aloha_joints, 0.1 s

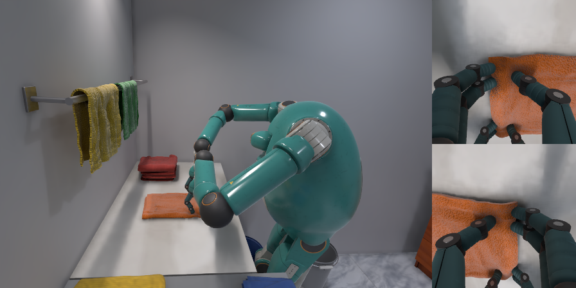R joints 89 36 -94 99 78 -63 -113, 417 -23 799, 5 8 -100, -95 -30 -7, 19, tips 0 -20 145, 12 17 146, -12 16 147. L joints 52 40 -55 115 -125 95 90, 377 104 801, 8 -4 -100, 96 28 7, 20, tips 0 19 146, 12 -19 145, -12 -17 147. Torso joints 477. Base. Camera 170 946 1356, 16 -94 -29, -98 -19 6
[0.913, 0.706, -0.960, 2.009, -2.190, 1.664, 1.572, 0.16, 0.000, 0.019, 0.146, 0.012, -0.019, 0.145, -0.012, -0.017, 0.147, 1.545, 0.622, -1.634, 1.725, 1.364, -1.098, -1.972, 0.15, 0.000, -0.020, 0.145, 0.012, 0.017, 0.146, -0.012, 0.016, 0.147, 0.477, 0.000, 0.000, 0.000]

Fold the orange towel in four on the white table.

[0.913, 0.709, -0.961, 1.995, -2.200, 1.651, 1.560, 0.02, 0.000, 0.013, 0.145, 0.012, -0.022, 0.146, -0.012, -0.011, 0.146, 1.543, 0.614, -1.633, 1.702, 1.374, -1.097, -1.992, 0.09, 0.000, -0.018, 0.145, 0.012, 0.012, 0.146, -0.012, 0.009, 0.146, 0.476, 0.000, 0.000, 0.000]
